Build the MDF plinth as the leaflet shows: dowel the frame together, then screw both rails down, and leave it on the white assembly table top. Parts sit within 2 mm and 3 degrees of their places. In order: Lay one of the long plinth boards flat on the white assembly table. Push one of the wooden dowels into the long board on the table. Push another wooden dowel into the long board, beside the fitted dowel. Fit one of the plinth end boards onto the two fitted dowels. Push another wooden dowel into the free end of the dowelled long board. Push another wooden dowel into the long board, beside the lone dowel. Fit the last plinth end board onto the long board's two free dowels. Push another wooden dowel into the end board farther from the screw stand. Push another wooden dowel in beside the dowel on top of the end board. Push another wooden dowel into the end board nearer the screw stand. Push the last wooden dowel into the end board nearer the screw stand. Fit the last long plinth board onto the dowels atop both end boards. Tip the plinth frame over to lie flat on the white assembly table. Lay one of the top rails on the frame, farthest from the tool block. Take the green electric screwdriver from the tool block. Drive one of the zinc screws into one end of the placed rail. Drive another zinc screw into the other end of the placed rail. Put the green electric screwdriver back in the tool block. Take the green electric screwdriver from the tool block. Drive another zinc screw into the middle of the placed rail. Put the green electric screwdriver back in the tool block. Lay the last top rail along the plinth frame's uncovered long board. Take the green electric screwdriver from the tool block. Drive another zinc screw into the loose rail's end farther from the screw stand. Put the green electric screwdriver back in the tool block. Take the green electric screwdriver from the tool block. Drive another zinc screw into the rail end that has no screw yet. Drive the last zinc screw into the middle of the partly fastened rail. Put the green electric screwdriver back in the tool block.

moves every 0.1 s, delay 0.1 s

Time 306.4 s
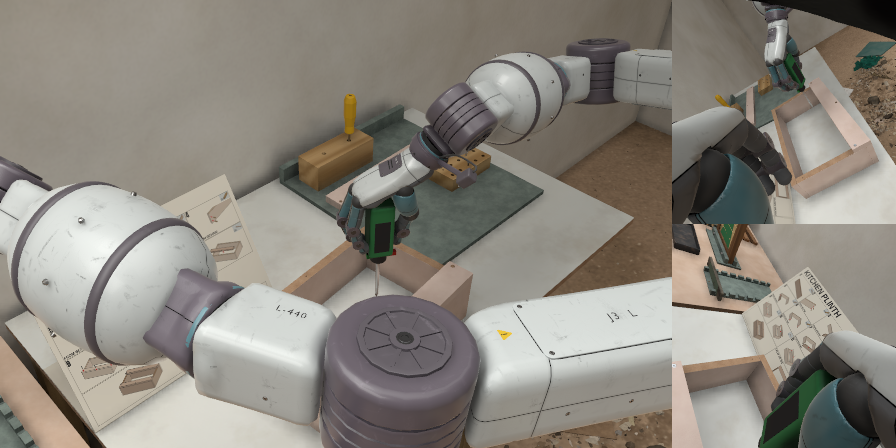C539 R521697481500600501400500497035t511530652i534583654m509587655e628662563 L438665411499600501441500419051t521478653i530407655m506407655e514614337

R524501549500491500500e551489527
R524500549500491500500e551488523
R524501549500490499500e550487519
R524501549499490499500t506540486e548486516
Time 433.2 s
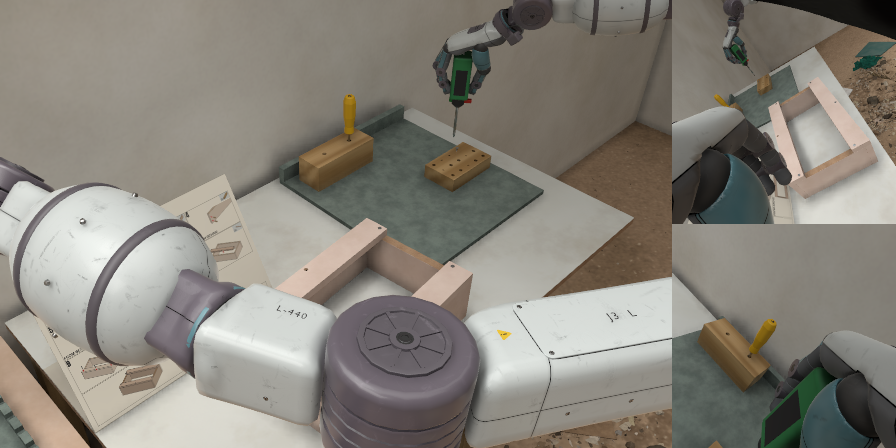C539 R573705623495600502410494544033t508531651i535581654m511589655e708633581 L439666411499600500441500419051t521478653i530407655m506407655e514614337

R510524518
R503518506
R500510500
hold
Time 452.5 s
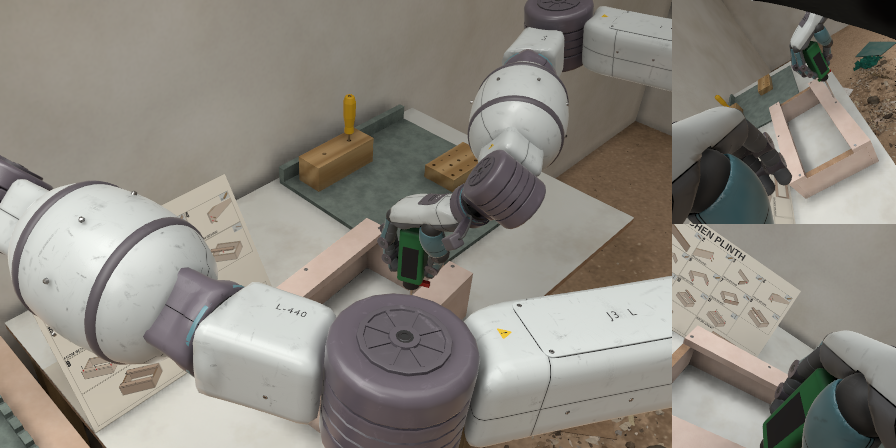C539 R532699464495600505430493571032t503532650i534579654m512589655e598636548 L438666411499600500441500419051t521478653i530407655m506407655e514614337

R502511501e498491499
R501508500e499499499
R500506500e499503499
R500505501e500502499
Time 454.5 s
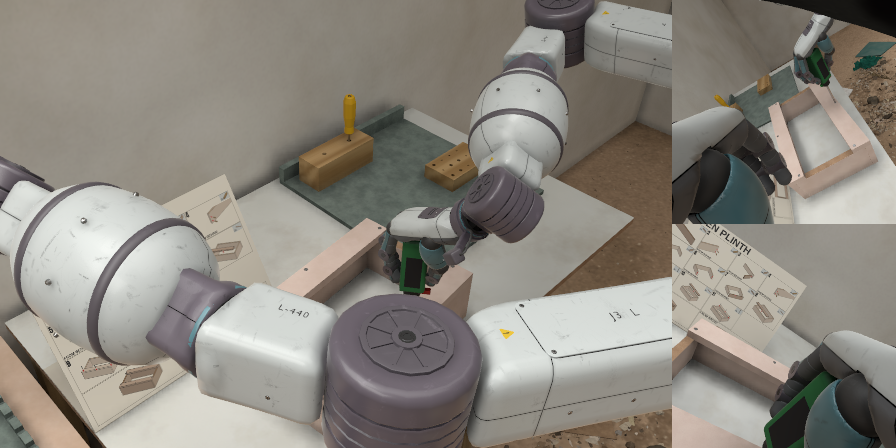C539 R532706465494600505429492570029t498533649i533576653m513589654e598633548 L439666411499600500441500419051t521478653i530407655m506407655e514614337

R501504501
R501495501499503499500
R499484501
R497475505t517540487i497483494m497478492e501485502
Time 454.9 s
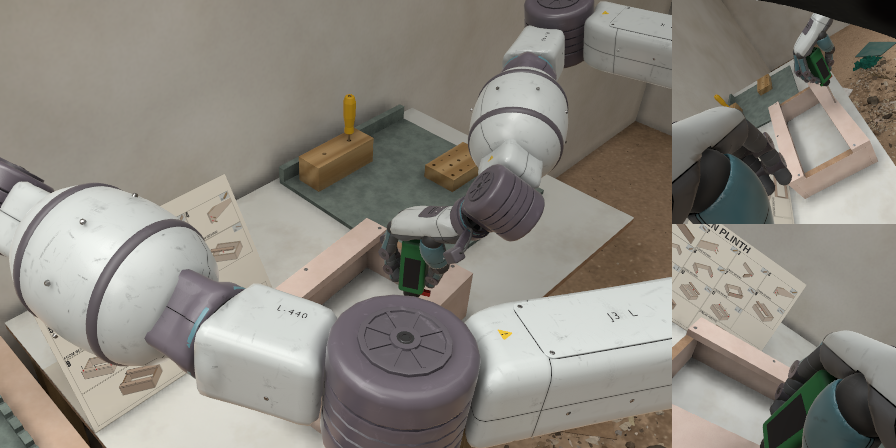C539 R533705465495600505430493571033t505531651i534579654m512588655e598634548 L438666411500600500441500419051t521478653i530407655m506407655e514614337

R492474520500504500500t510542485i497480493e509482510
R488480536500506500500t507542485m498480493e518485517
R484486546500506500500e523488521
R483489549500505500500t507541485e523490521
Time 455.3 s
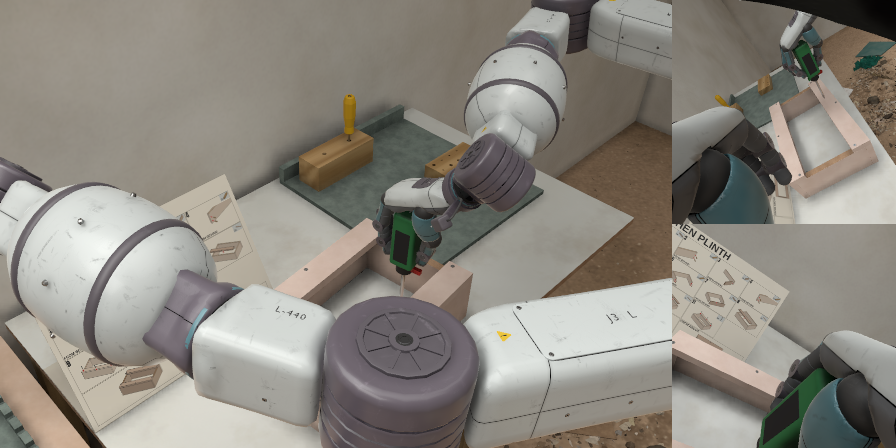C539 R530695473496600505434493575034t510530652i534581654m511587655e602627552 L438666411499600501441500419051t521478653i530407655m506407655e514614337

R483493550500505500500e522493520
R483493549501505500500t507540486i497481493e522494518
R483492549501505501500e521494515
R484493549501505501500e519494514
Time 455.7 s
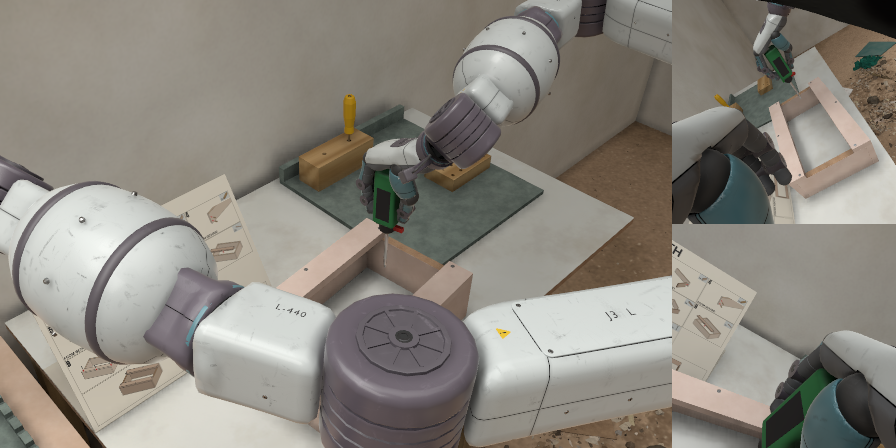C539 R522692495497600506440493579033t506531651i534580654m511588655e612624560 L438666412499600500441500419051t521478653i530407655m506407655e514614337

R485497549500505500500t509539487i497483494e517497513
R484497550500505500500e515498511
R483495550501504501500e514497509
R484497549501504501500e512498507
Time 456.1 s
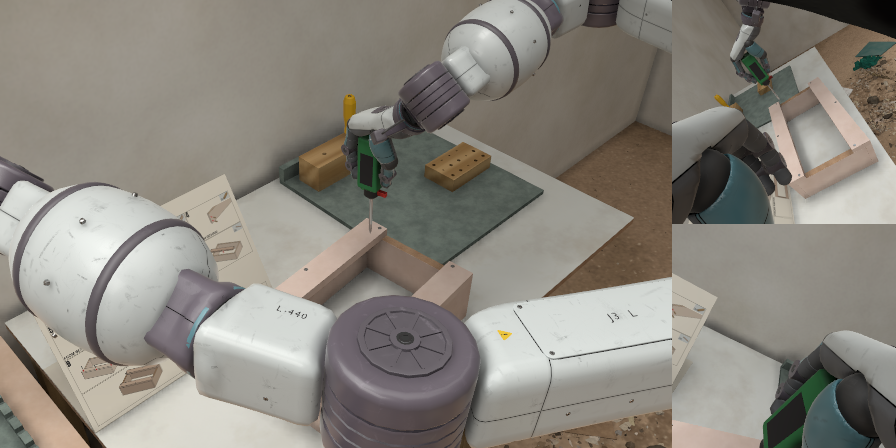C539 R516689517497600506446493584032t503532650i533579654m511589655e620622566 L438666411499600501441500419051t521478653i530407655m506407655e514614337

R485498550501505501500e511499506
R486499550501505501500t510538488e509500505
R488502550501505501500e508501505
R489505550501506501500e506503504
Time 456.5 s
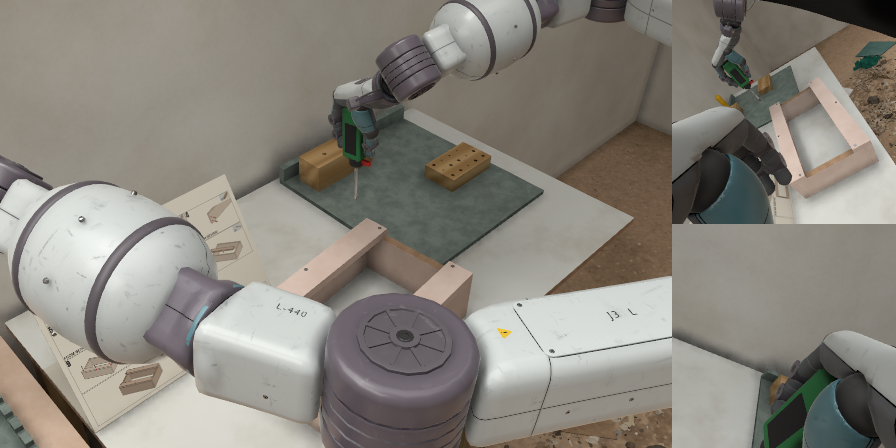C539 R509688539497600507452492587032t502532650i533579654m511589655e624621568 L438666411499600501441500419051t521478653i530407655m506407655e514614337

R489506550501505501500e505504503
R490508550501504501500e504505502
R490510550501504501500e503506502
R489510549500504501500e500507500
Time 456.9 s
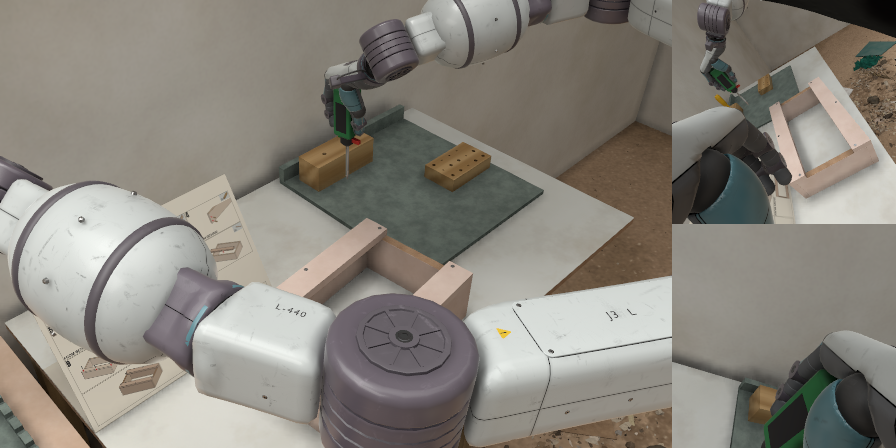C539 R505691562497600508458491591031t500532649i533578653m511589655e627623570 L438666411499600500441500419051t521478653i530407655m506407655e514614337

R488510549500503501500t511537488i498485495e498507499
R487507550501503501500e496505497
R488508549e493506496
R487508548501502501500e490507494
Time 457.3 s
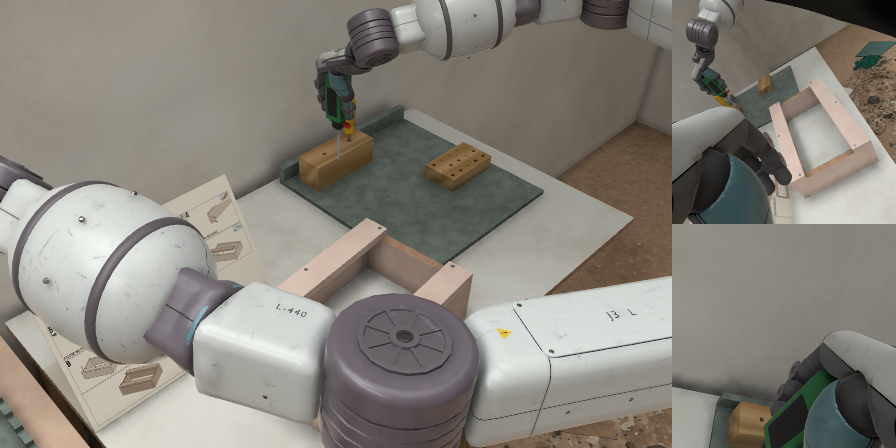C539 R500695584497600508463491593031t499532649i533577653m511589655e626626569 L438666411499600500441500419051t521478653i530407655m506407655e514614337

R486508548501503501500e485508491
R485509548501503501500e482509488
R486511545501502501500e480510487
R488513538
